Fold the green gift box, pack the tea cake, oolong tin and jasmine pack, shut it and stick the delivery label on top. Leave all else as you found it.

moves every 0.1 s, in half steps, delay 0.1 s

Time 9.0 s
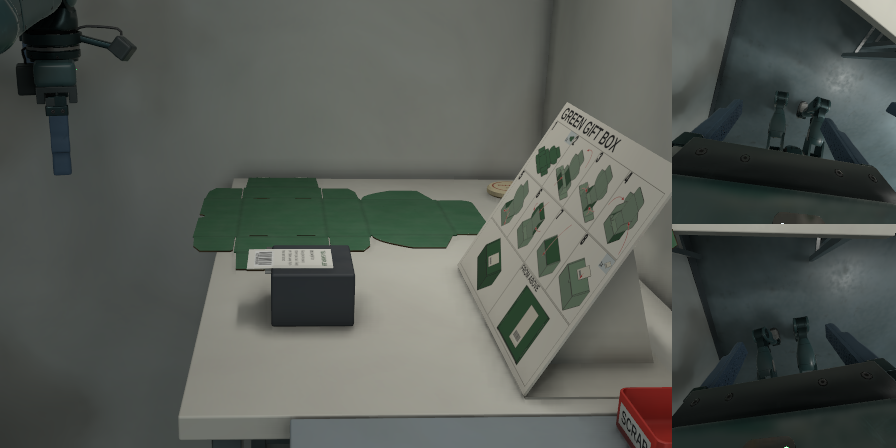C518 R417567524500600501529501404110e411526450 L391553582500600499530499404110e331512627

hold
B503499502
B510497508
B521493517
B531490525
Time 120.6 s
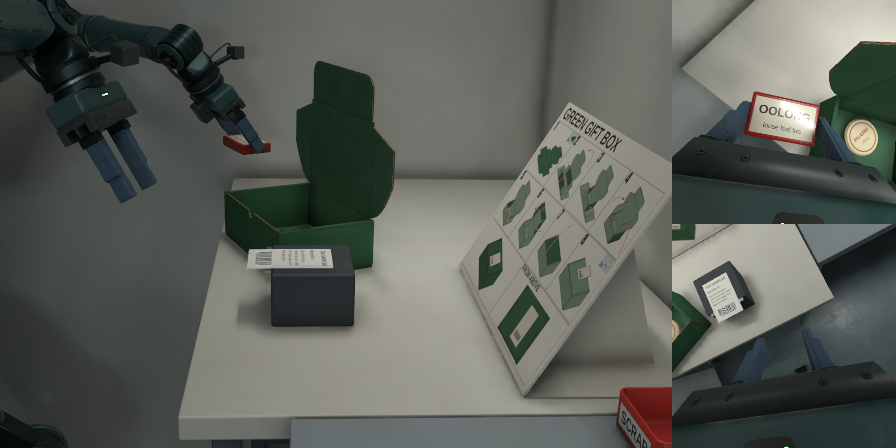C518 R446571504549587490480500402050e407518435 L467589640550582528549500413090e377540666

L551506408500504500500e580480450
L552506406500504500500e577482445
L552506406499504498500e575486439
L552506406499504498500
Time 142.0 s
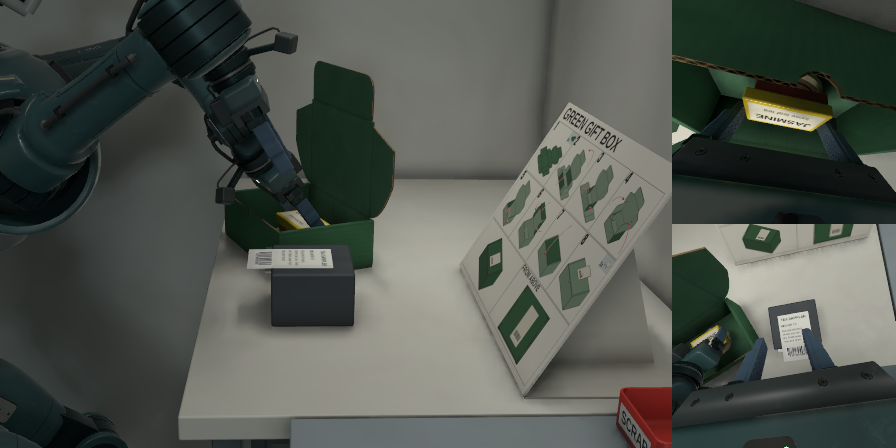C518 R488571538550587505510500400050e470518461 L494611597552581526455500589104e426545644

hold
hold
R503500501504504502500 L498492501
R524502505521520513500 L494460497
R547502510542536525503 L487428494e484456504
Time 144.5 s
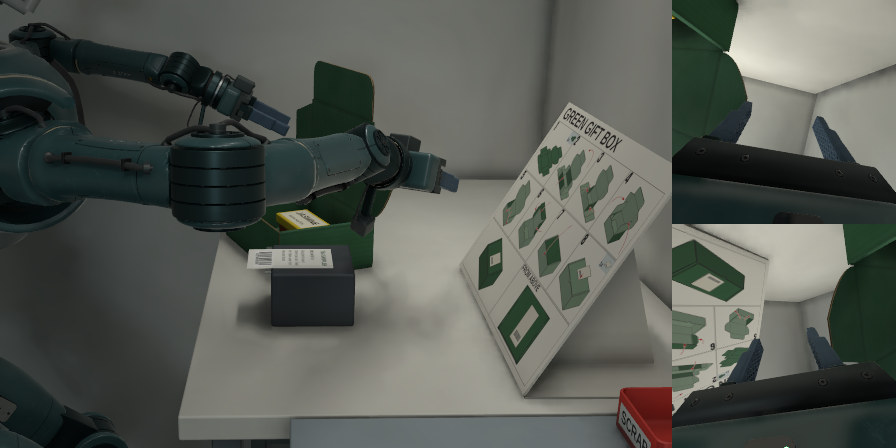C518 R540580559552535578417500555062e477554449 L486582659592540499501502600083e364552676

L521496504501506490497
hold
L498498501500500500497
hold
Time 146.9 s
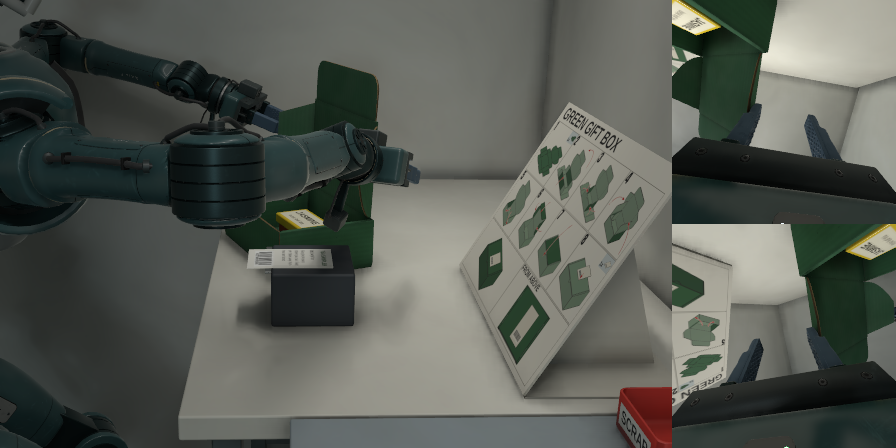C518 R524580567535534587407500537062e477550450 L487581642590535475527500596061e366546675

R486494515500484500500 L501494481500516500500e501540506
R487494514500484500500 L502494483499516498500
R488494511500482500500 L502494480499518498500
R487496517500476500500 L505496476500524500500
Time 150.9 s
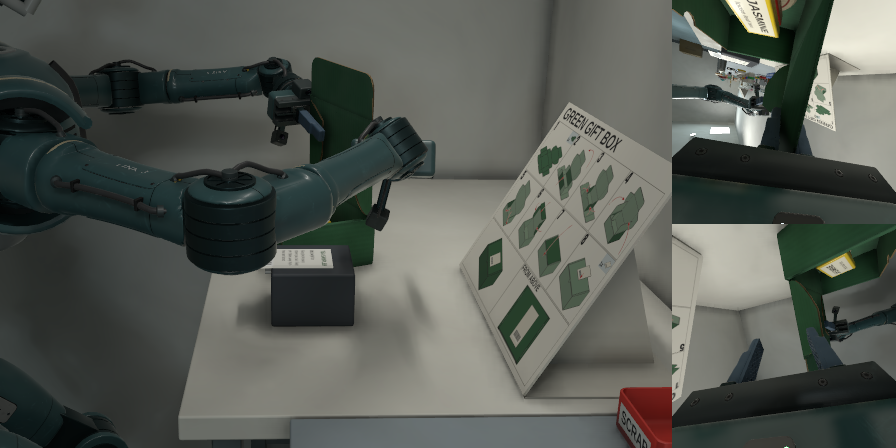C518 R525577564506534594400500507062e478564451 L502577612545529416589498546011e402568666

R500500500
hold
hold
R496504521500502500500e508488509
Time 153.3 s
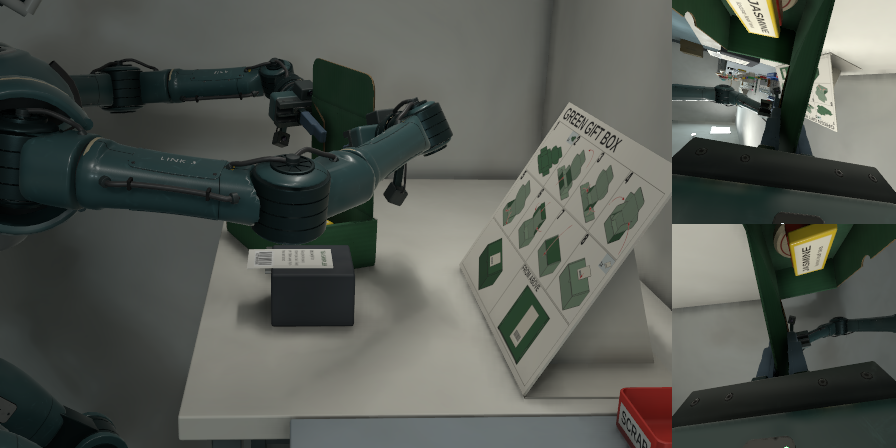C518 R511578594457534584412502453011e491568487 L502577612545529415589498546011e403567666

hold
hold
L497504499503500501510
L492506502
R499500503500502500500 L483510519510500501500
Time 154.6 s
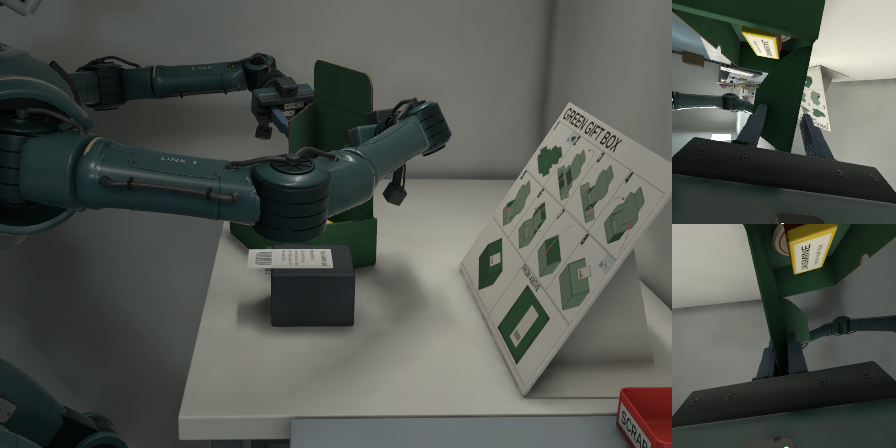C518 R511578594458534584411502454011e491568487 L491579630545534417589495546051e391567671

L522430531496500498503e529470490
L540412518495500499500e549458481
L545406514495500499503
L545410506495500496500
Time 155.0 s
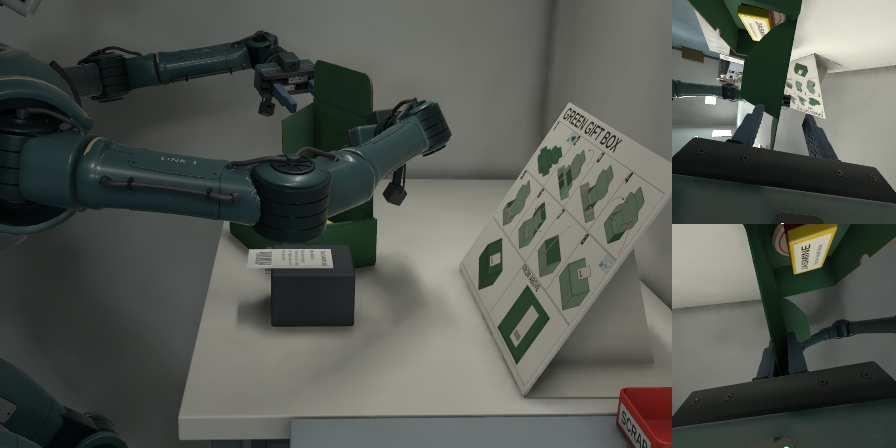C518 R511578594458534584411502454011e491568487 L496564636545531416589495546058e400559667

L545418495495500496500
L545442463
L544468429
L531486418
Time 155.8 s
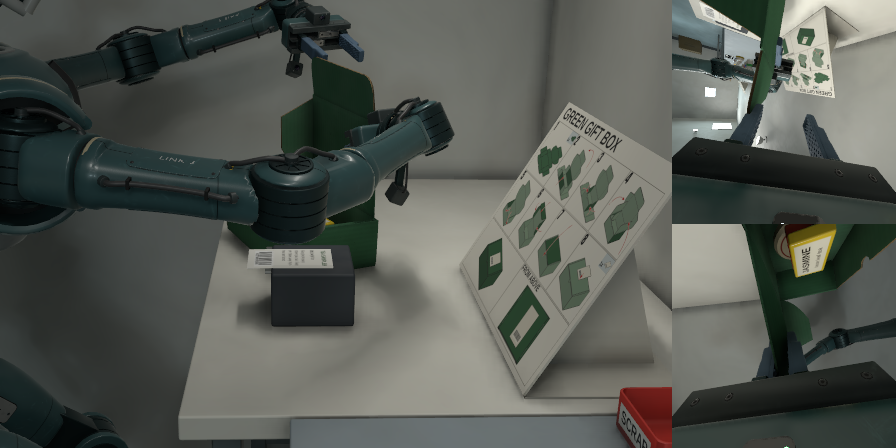C518 R511578592457534583412503453011e491568486 L505546619545527415589497546057e407553663

L470578460490500522500
L486586471487498526500
L489576488487498526488
L493560492489498525500
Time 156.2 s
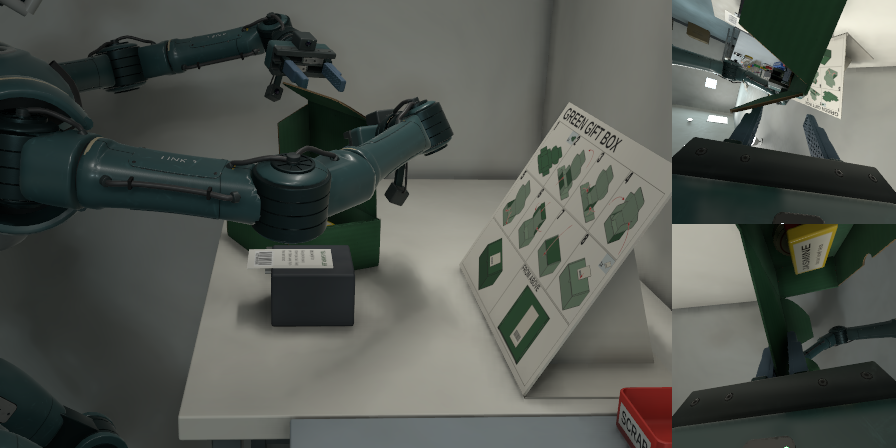C518 R511578594457535583412503453012e491568487 L499560613540527412588516545058e403560666

L493540495490500522500
L495524499495500515500
hold
hold
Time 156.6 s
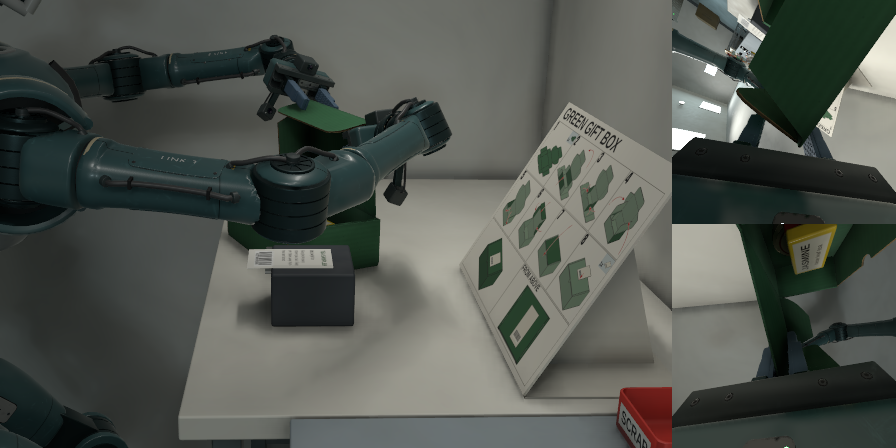C518 R511578594457535583412503453011e491568487 L498565612537525411585530544046e403562666

hold
R501498495502500496510
R499498487505498493523
R504502479504498495500
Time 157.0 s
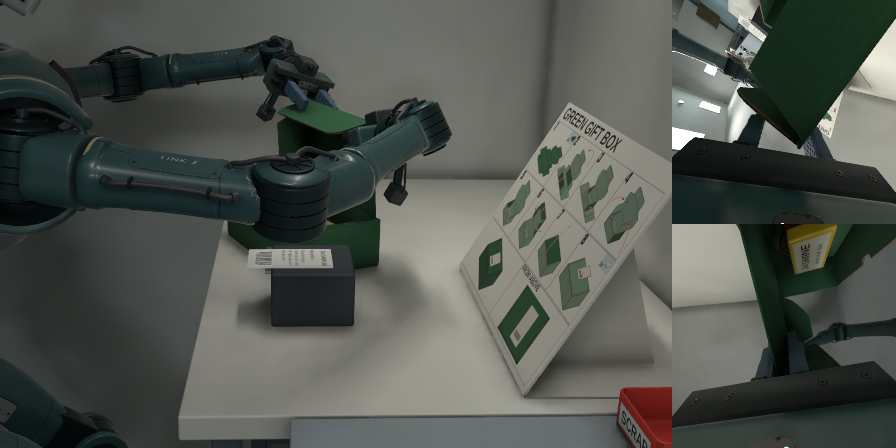C518 R511578593457535583412506452022e491568486 L498566612537526411585530544046e403562666

R510502473503498498519
R518502462
R522502453500500500505
R529502442e497490470
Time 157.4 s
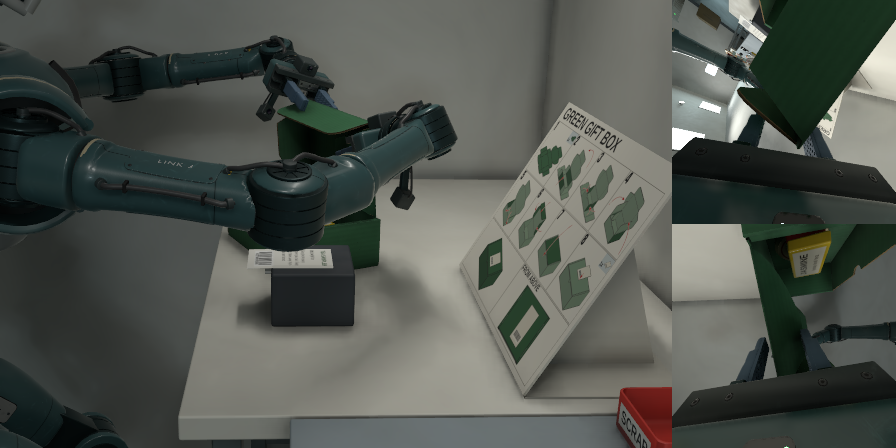C518 R513578586457534584413509452048e490569481 L498566612537526411585530543046e403562666

R536504438498502501488e494494469
R541518456497508502500e495498480 L499506503
R541534479493514504480e499504494
R541542495490518503500
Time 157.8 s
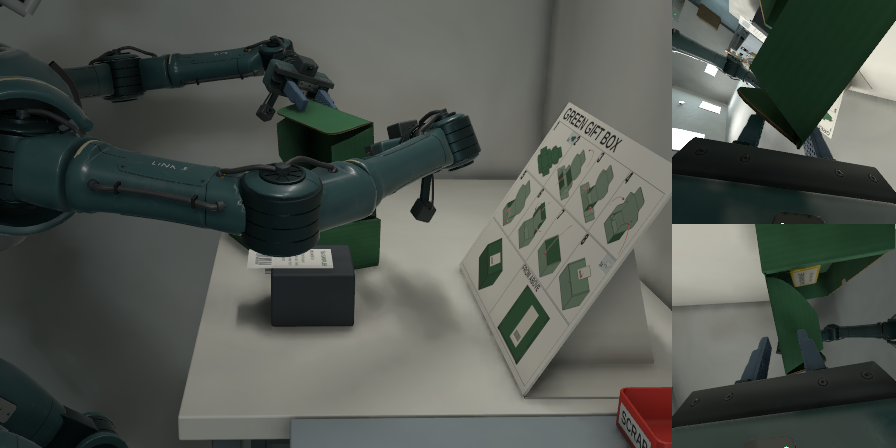C518 R521581576460535585411507455032e489568476 L497566612537526411585530543046e403562666

R540546502490520503482
R538546506490520503500
R533546509490518503493
R517548522492510502500
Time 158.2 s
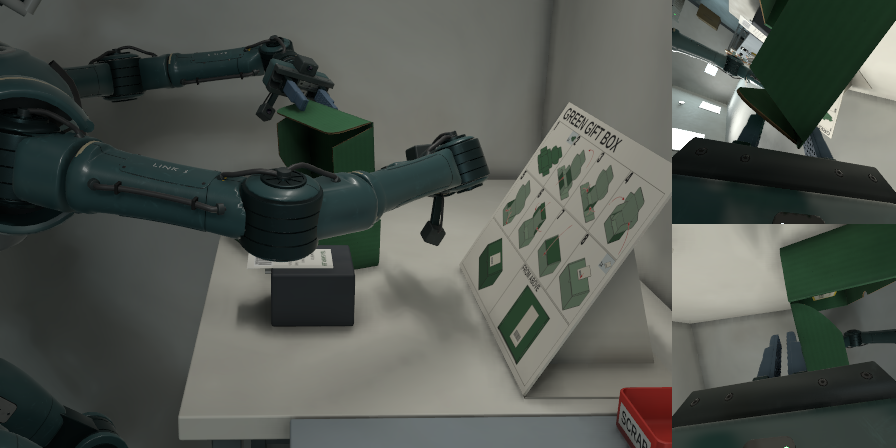C518 R529590576471540587405502468005e489570478 L497566612537526411585530543046e403562666

R497552539494498501495 L498508501503498498500
R475552558495486499500 L482514489508496486500
R460548571496478498500 L465522479515496473500
R450548574497476499500 L458530475519496469500
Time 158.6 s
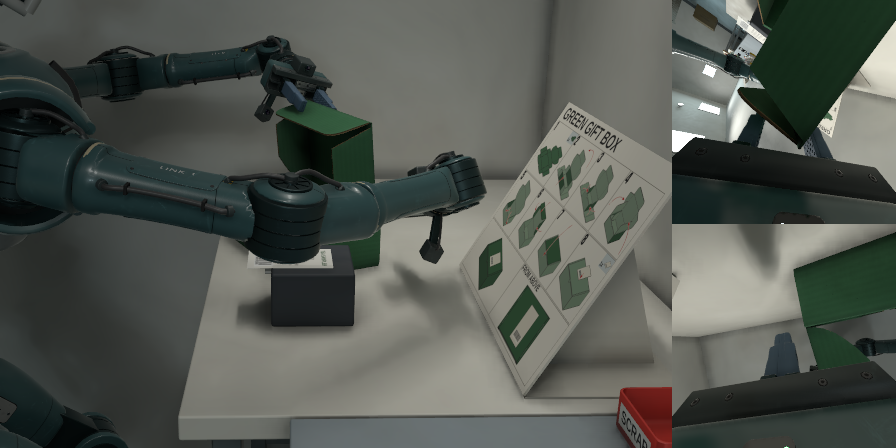C518 R527601586468544584407500464000e491574490 L495567610540526412586523546046e397563669

R449546568497476499500 L457534476519498469500
R454532536499474498500 L459540477519500469500
R459516505499474498500 L460542479521500468500e455514514
R475506493500484500500 L463546480521500468500e456518511
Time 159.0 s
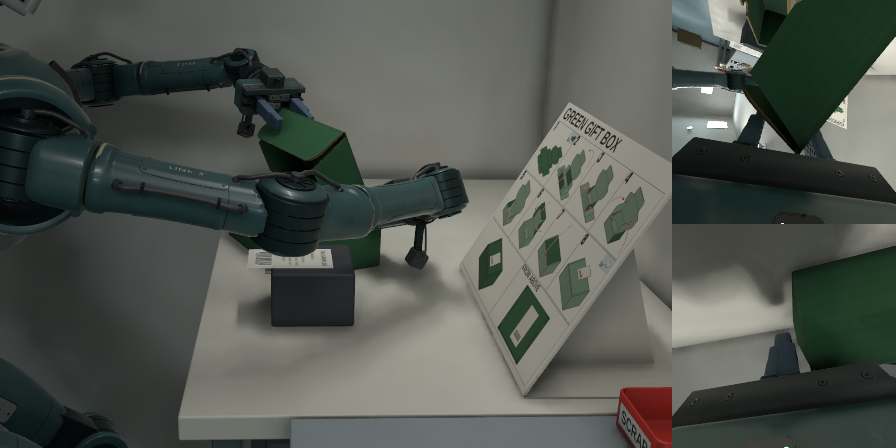C518 R517609597453545576415500447000e490577502 L486573605548527416587496549046e387567672

L467548482520500466500e457522509
L470552485518502467500
L474550487518502471500
L485534495511500482500
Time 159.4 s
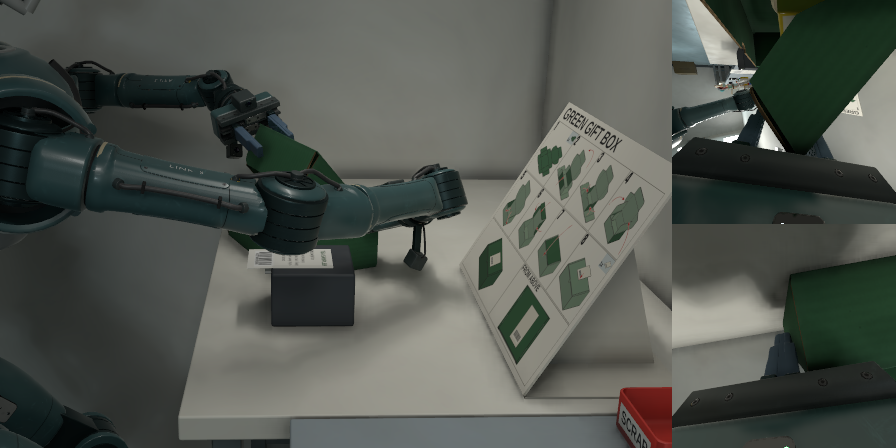C518 R515609596449545573418500443000e490577503 L479581601554525420583468546047e379572674

hold
L501508502
L501506502503498501500
hold
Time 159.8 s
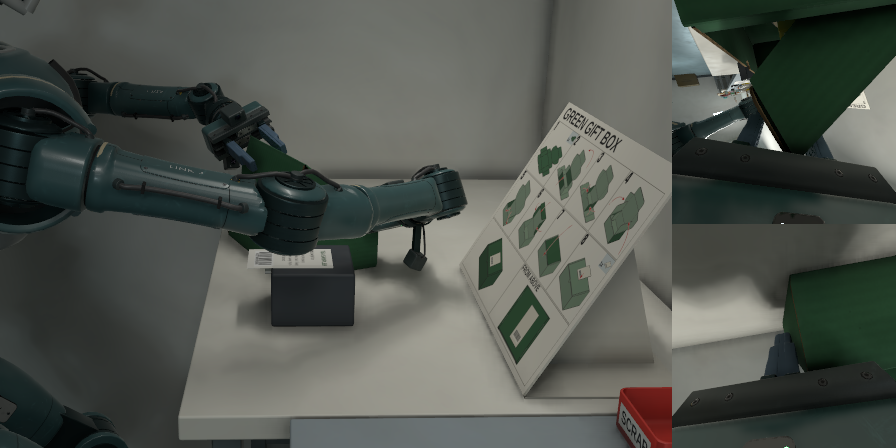C518 R515610596449545573418500443000e490577503 L478584600555525420581462545047e378572674

L502506503
L501508502500500500494
L497514499502502496500
L494524497507502492500
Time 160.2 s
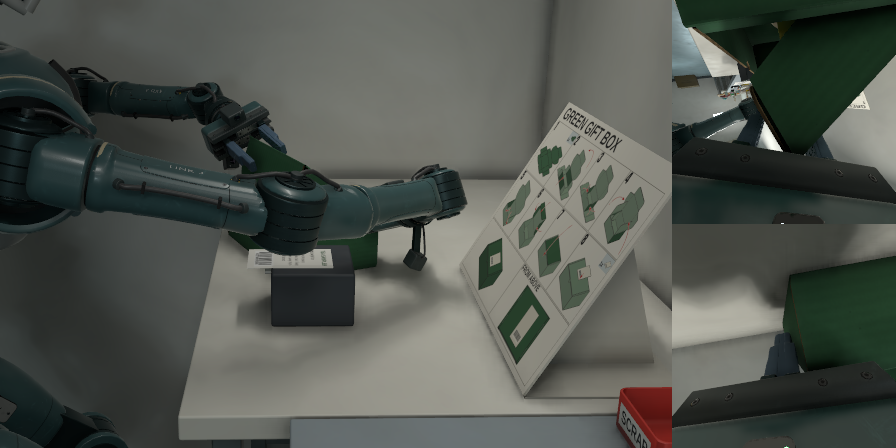C518 R515610596449545573418500443000e490577503 L478584600555525420581461544045e378573674

L493530495509502488500
L492534493508500486500
L492532493508500486500
L491528496507500489500
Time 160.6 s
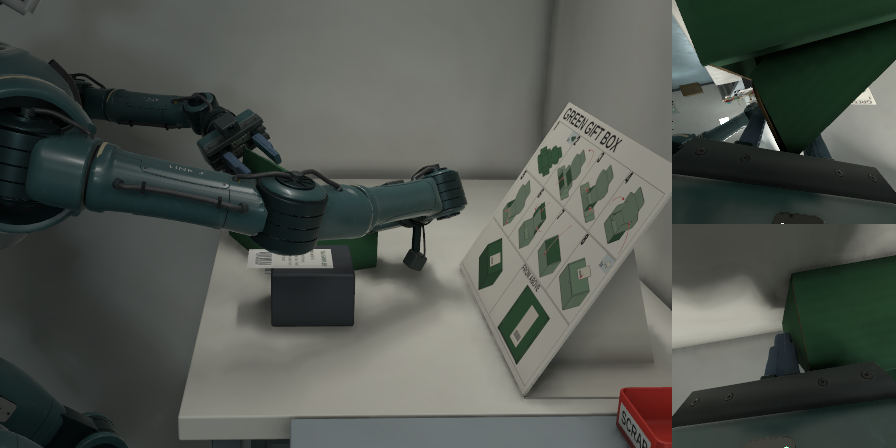C518 R515610596449545573418500443000e490577502 L475589599557523421577451541043e375577673

L495520499
L498510501502500499500
hold
L501504502
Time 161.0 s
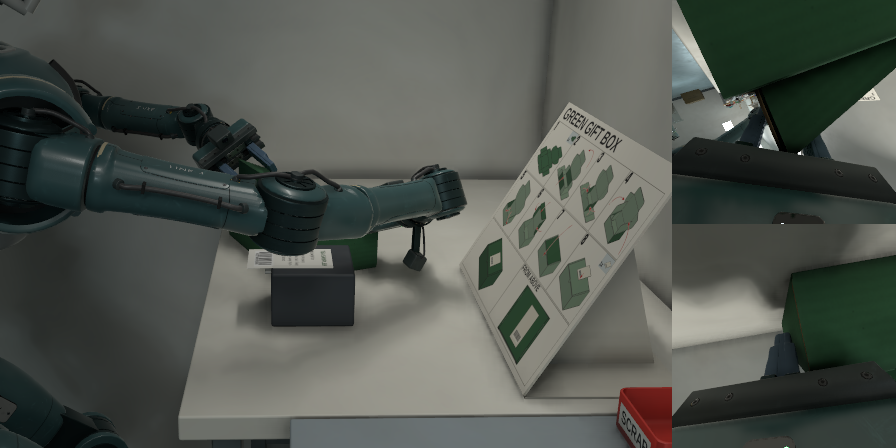C518 R514610596449545573418500443000e490577502 L474592598558523422575447540043e374578673

L500506500
L496512498499502503500
L493518495497502506500
L489520493493502516490
L483522491489500525508
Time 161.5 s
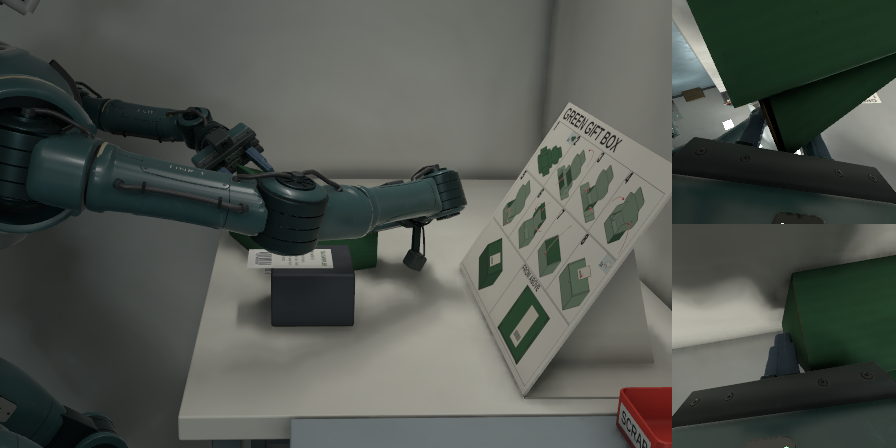C518 R514610596449545573418500443000e490577502 L473594598556524421578452540041e374579673

L481522490487500530500
L484522493485500530522
L491526496487500526500
L497526499490500522509
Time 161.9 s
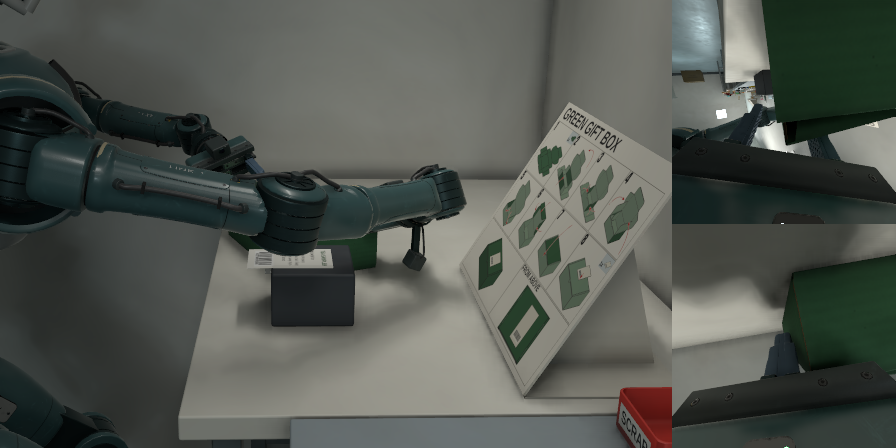C518 R514610596449545573418500443000e490577502 L470599596551526418586473544063e374579673

L500518500494500513500
L499512498
L499508498
L500504500
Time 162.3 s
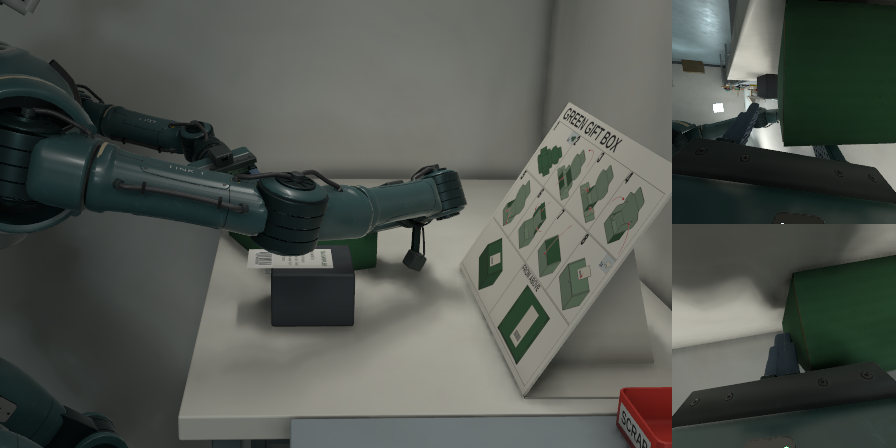C518 R514610596449545573418500443000e490577502 L470602596549527417587479545068e374580673

hold
hold
R514478497 L500464500500500500494e504472507
R525452491 L500430496499498503487e508454509
R524434482 L503426477493492516500
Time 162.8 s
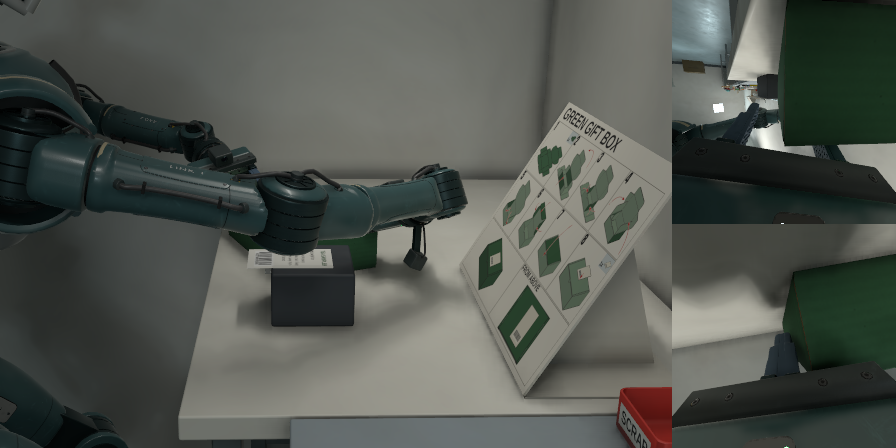C518 R516607595449545573418500443000e490575503 L470597596549527417587479545061e375575674

R520430470 L506442455483484531491
R516434468496500498500 L508460433474476543500
R510444469490502494500 L508476422466472549492
R507464475476504486500e506444478 L503486420463470551500
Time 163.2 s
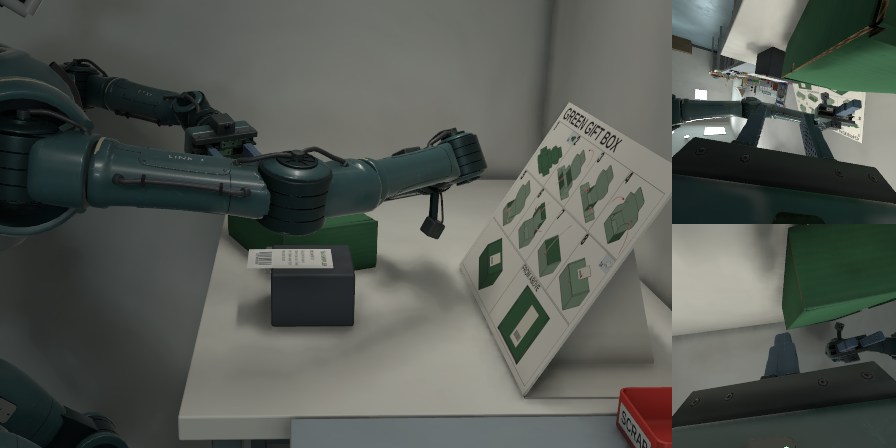C518 R520592589450547572418500443000e492567499 L471586584554527420582508557043e384562674

R506480478465506479500 L498490423460470551492
R504486479458508475500 L493492428459470549500
R504486479457508474500 L492496433456472548493
R502488480457508474500 L489500437455472546500e561472465
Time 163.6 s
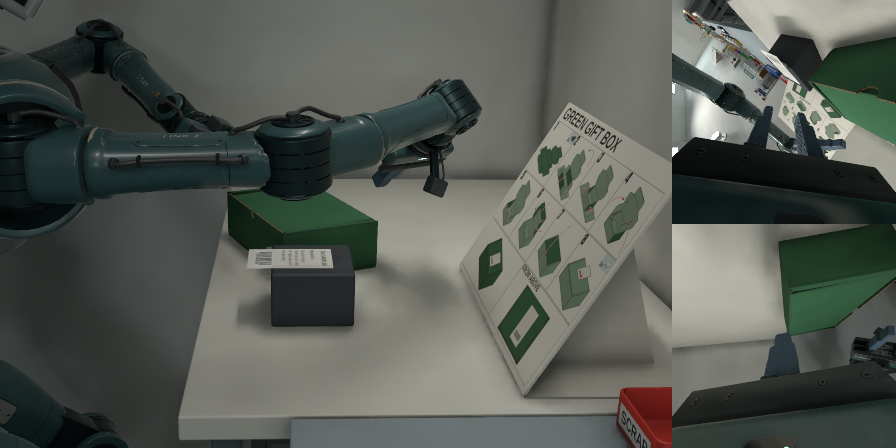C518 R521587585463572559415499448000e492553497 L470584568560525424557553563028e398543666

R501486481457508474500 L486502439454474545497
R503486477457508474500 L482504441453476543500
R504486479461506476500 L482506444450476542500
R502490487476504486500 L481508451449478540500
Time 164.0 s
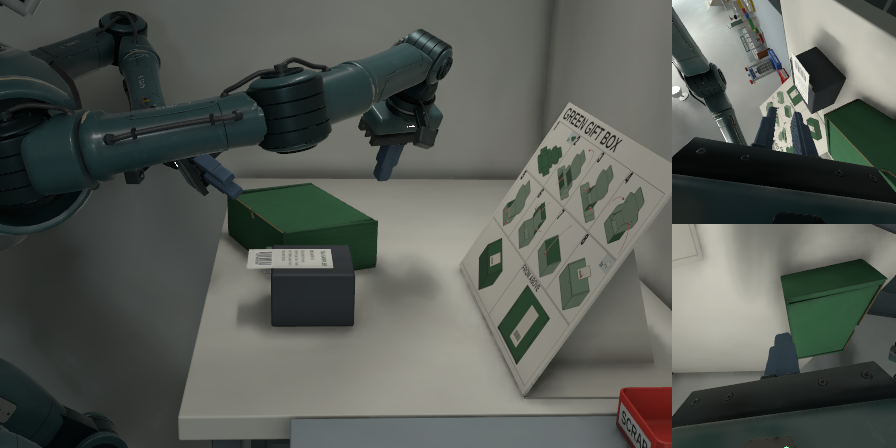C518 R522584580482592534412500453000e490541500 L467584554567520429522586545022e410548660

L479508455449480540500
R500502500497500499500 L477508460447480540500e531592478
L477508467449482536500e523590475
L485506481468490521500
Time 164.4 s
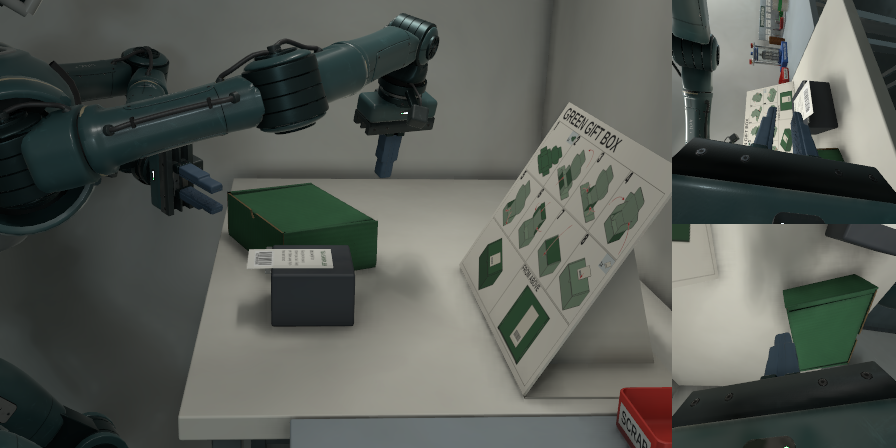C518 R522583579486595527411500454000e489540501 L462586545573514433488599508022e417567655

hold
hold
L500500500500500500500
hold
L500500500
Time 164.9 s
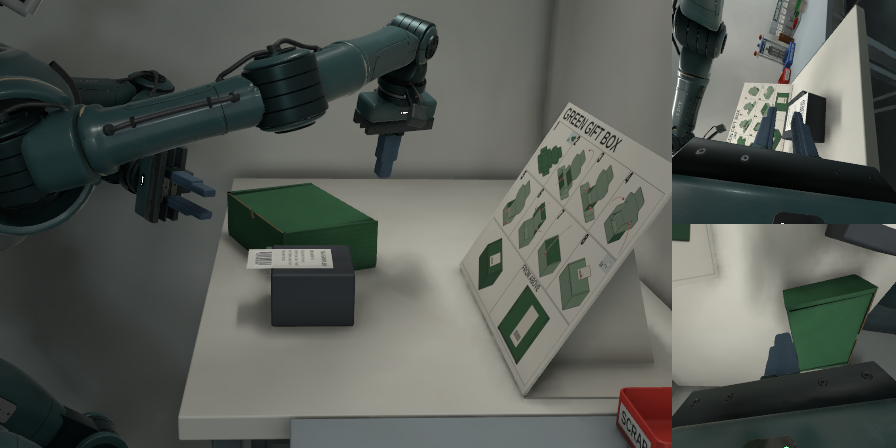C518 R522583579486595527411500454000e489540501 L461587543574512434482598499022e418570654

hold
hold
L518530495
L534560487
L542566485
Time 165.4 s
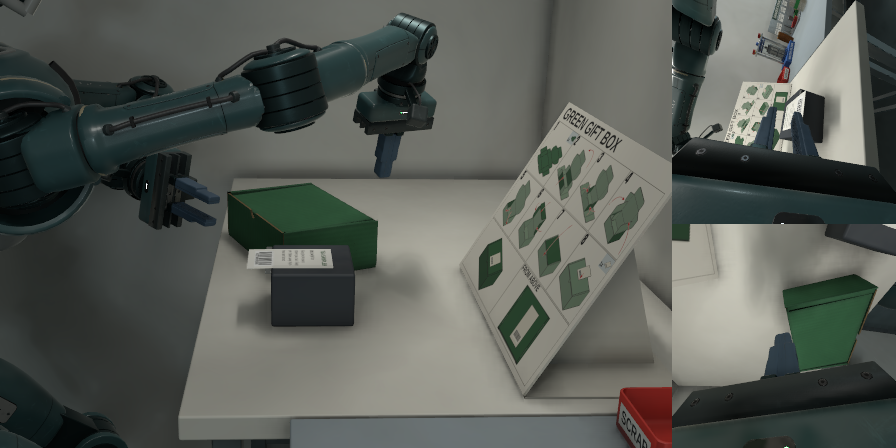C518 R522583579486595527411500454000e489540501 L465593542574512434482598499022e418575653

L540556486e509536479
L539538487e511522480
L536520486
L537508488
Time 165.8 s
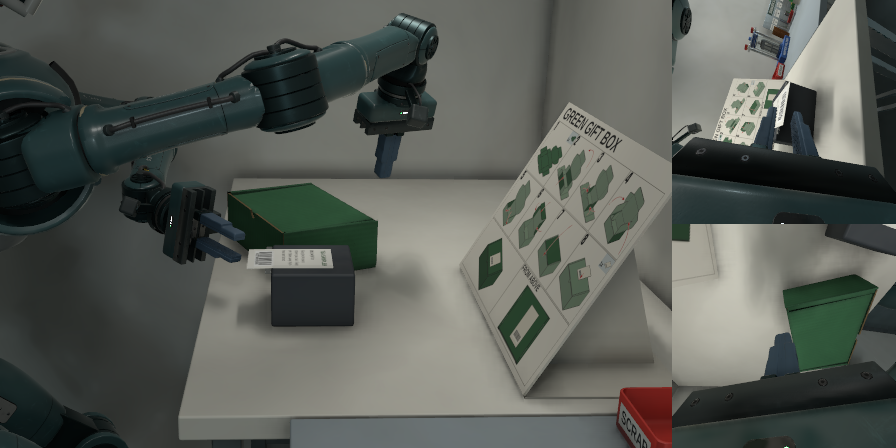C518 R522584579486595527411500454000e489540501 L473602539574512434482598499022e420581649

L535504489500500500478
L526504492
L511502496
hold
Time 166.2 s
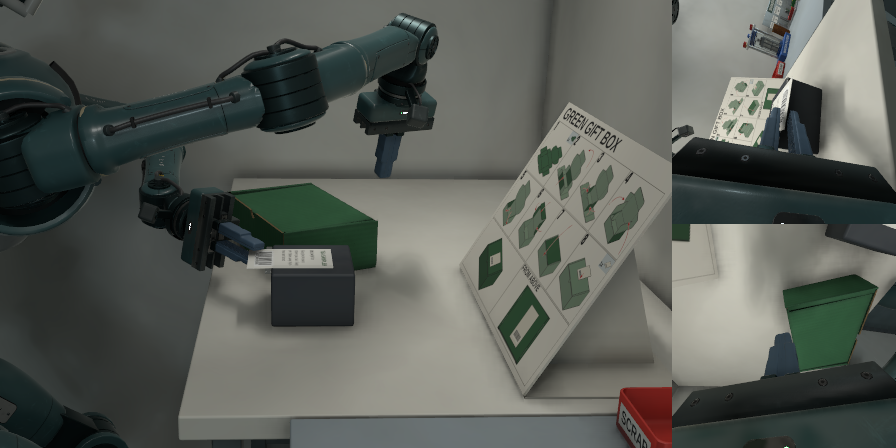C518 R522583579486595527411500454000e489540501 L479603537574512434483598498004e422582646

hold
hold
hold
hold
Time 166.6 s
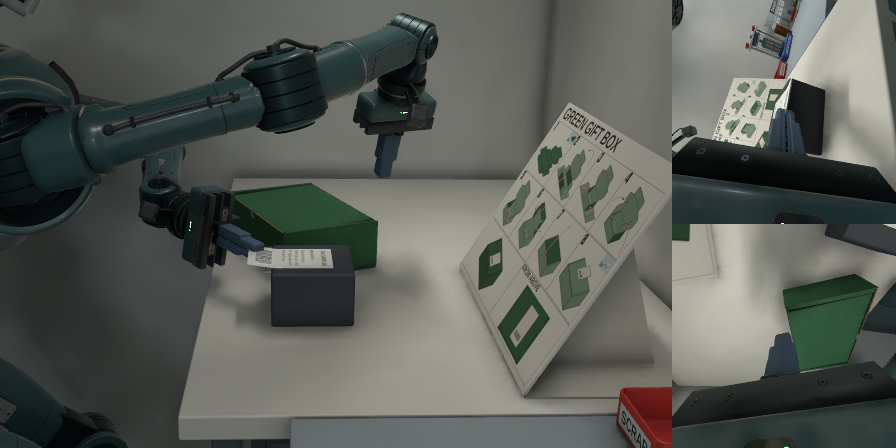C518 R522583579486595527411500454000e489540501 L479602537574511434484599498000e422582646

L500486500
L500464500
L498446501
L494446501e511442503
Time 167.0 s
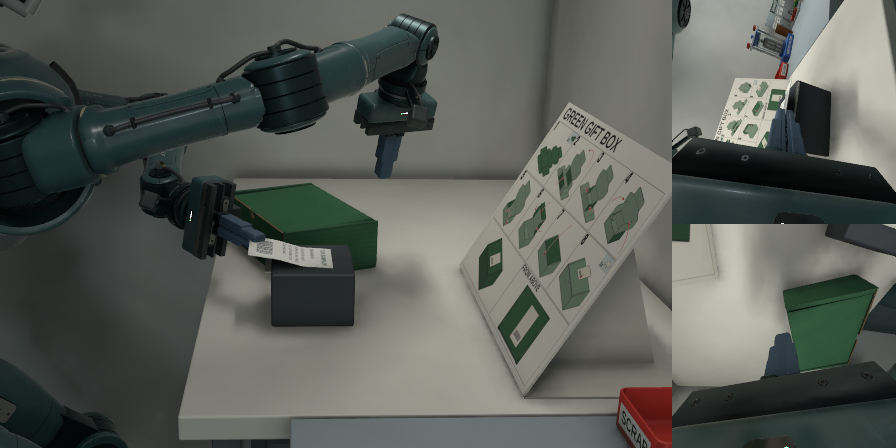C518 R522584579486595527411500454000e489540501 L479595537574512434483598498000e423576647

L488448500
L477450497
L464452498
L457456497
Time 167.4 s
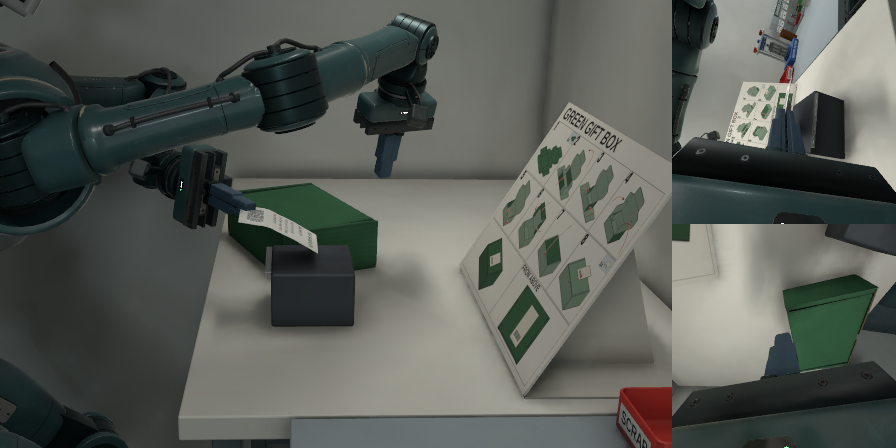C518 R522583579486595527411500454000e489540501 L474584537574512434482598499000e425565647

L469474499
hold
hold
L502500499
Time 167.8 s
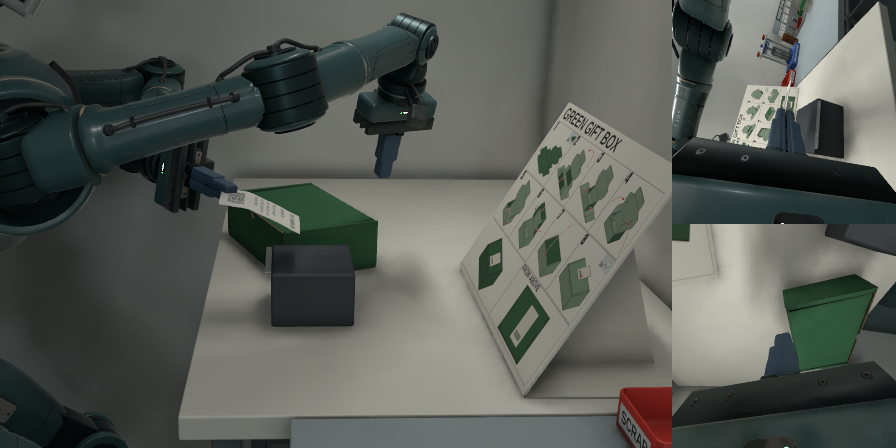C518 R522584579486595527411500454000e489540501 L470581537574512434482598499000e424563648

hold
L500500500
L502500508500498500500
L510500542500492500500
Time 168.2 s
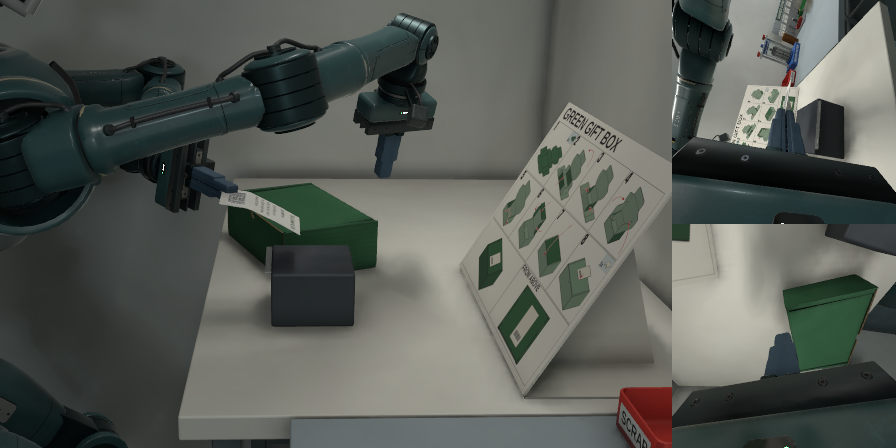C518 R522583579486595527411500454000e489540501 L470581537574512434482598498000e424563648

L519502581500484500500
R500500500 L523504600500480500500e440492560
L521504601500480500500
L523502600500480500500
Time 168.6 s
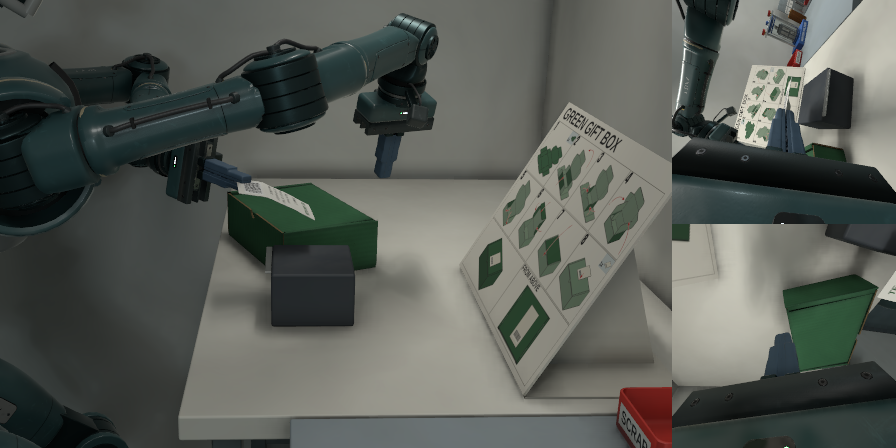C518 R522584579486595527411500454000e489540501 L475581557582512445483598496000e412562660

L524502602500480500500
L524504602500480500500
R500500500 L524504602500480500500
L524504602500480500500e434492530
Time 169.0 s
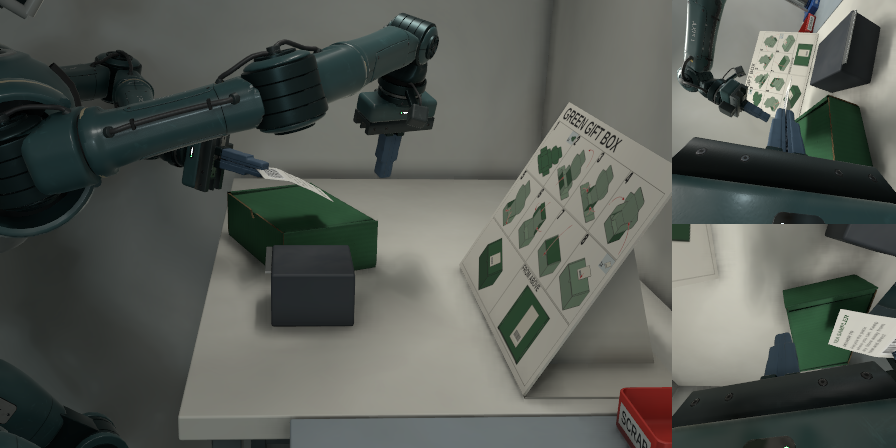C518 R522583579486595527411500454000e489540501 L479582579590512457483598494000e397563669

L520506595500482500500
L508516571500486500500
L497532543500490500500
L489540513
